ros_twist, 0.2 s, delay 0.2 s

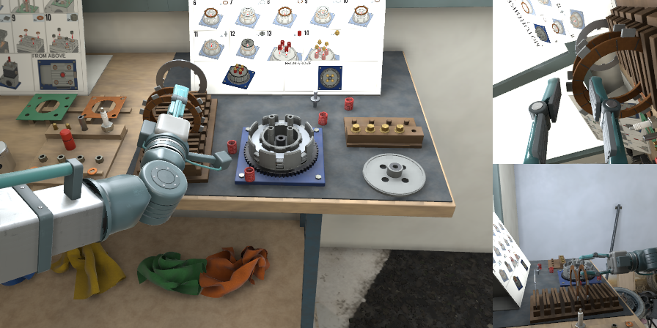R 670 -321 116, 100 7 0, -3 38 -92, 33. Base. Camera -12 -528 581, 74 10 -66, 9 -99 -5

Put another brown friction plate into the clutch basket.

twist: {linear: {x: 0.000, y: 0.000, z: 0.000}, angular: {x: 0.00, y: 0.00, z: 0.00}}
gripper: {position: 0.000}
cmd_vel: {linear: {x: 0.000, y: 0.000}, angular: {z: 0.00}}
